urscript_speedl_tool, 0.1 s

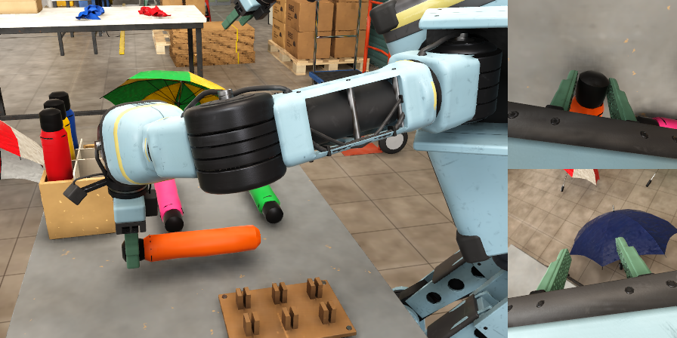R -52 226 1482, -60 64 48, 62 -2 79, 65. L -207 501 732, -4 100 0, -25 -1 97, 42. Base. Camera 548, 0 42 91, 100 -1 0

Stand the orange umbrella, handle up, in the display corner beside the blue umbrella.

speedl(in_tool([0.000, 0.000, 0.000, 0.00, 0.00, 0.00]), a=5) # right
rq_move(105) # right
speedl(in_tool([0.032, 0.080, -0.214, 0.04, 0.56, 0.02]), a=5) # left
rq_move(181) # left
set_base([0.000, 0.000, 0.00])
